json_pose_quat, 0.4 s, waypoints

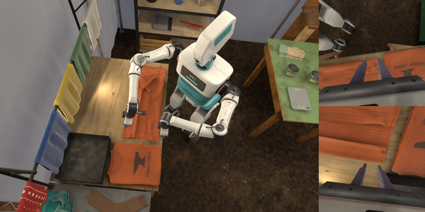R 605 -146 919, 14 -17 -97, 75 66 0, 41. L 470 84 918, 0 0 -100, 75 66 0, 40. Base. Camera 889 366 2304, -35 -29 -89, -72 70 6
{"right": {"position": [0.605, -0.146, 0.919], "rotation": [0.102, 0.412, 0.904, -0.049], "gripper": 0.041}, "left": {"position": [0.470, 0.084, 0.918], "rotation": [0.002, -0.412, -0.911, -0.001], "gripper": 0.040}, "base": [0.000, 0.000, 0.000]}

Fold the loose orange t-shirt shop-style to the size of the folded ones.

{"right": {"position": [0.652, -0.127, 0.853], "rotation": [0.120, 0.410, 0.903, -0.052]}, "left": {"position": [0.492, 0.057, 0.850], "rotation": [0.000, -0.414, -0.910, 0.000]}}
